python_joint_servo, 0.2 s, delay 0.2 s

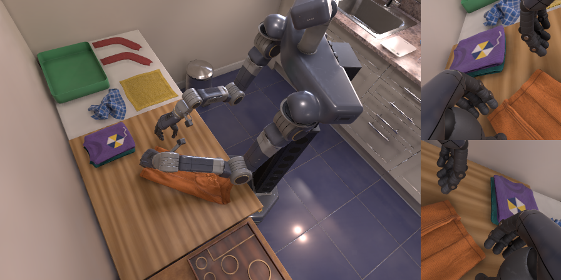R joints -22 28 -13 87 -6 -78 30, 518 44 936, -2 12 -99, 99 11 -1, 34, tips 14 22 124, 21 71 125, 4 72 125, -13 72 122, -27 74 109. L joints 18 34 -13 77 37 -86 -36, 563 181 936, -8 -10 -99, -78 62 0, 34, tips 15 -22 124, 21 -71 126, 4 -71 125, -13 -72 121, -28 -73 109. Torso joints 657. Base. Camera 466 710 1945, -12 -54 -84, -99 7 10
right.servo_j([-0.386, 0.481, -0.221, 1.517, -0.102, -1.369, 0.531])
right.gripper.move(0.034)
right.move_thumb(0.014, 0.022, 0.124)
right.move_index(0.021, 0.071, 0.125)
right.move_middle(0.004, 0.072, 0.125)
right.move_ring(-0.013, 0.072, 0.122)
right.move_little(-0.027, 0.074, 0.109)
left.servo_j([0.322, 0.599, -0.229, 1.342, 0.646, -1.502, -0.634])
left.gripper.move(0.034)
left.move_thumb(0.015, -0.022, 0.124)
left.move_index(0.021, -0.071, 0.126)
left.move_middle(0.004, -0.071, 0.125)
left.move_ring(-0.013, -0.072, 0.121)
left.move_little(-0.028, -0.073, 0.109)
torso.move(0.657)
base.move(0.000, 0.000, 0.000)

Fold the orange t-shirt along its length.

right.servo_j([-0.413, 0.505, -0.227, 1.464, -0.111, -1.335, 0.573])
right.move_thumb(0.015, 0.023, 0.124)
left.servo_j([0.331, 0.646, -0.220, 1.252, 0.677, -1.492, -0.696])
left.move_little(-0.028, -0.074, 0.109)
